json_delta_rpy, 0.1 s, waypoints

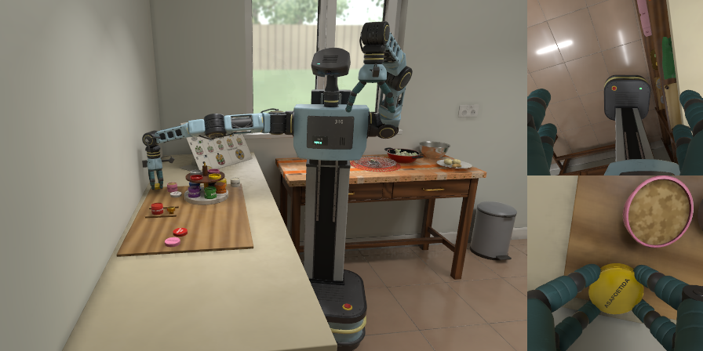R 170 -794 40, 0 0 -100, 85 53 0, 28, tips 21 -20 129, 19 24 131, -19 24 131, -19 -21 130. L 498 113 454, 0 0 -100, 0 -100 0, 112, tips 19 66 131, 19 -66 131, -19 -66 131, -19 66 131. Base. Camera 1740 -22 605, -94 -16 -30, -16 99 0

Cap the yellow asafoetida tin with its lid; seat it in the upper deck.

{"right": {"position": {"x": -29.3, "y": 27.7, "z": 64.4}, "grip": 0.11, "thumb": {"thumb_x": -1.9, "thumb_y": 34.5, "thumb_z": -21.3}, "index": {"index_x": 0.0, "index_y": -52.2, "index_z": -41.6}, "middle": {"middle_x": 0.0, "middle_y": -51.8, "middle_z": -41.5}, "ring": {"ring_x": 0.0, "ring_y": 49.8, "ring_z": -41.6}}, "left": {"position": {"x": 0.1, "y": 0.8, "z": 0.1}, "rotation": {"roll": -0.1, "pitch": -0.1, "yaw": 0.0}}, "base": {"forward": -0.5, "left": -0.6, "turn_left": 0.0}}
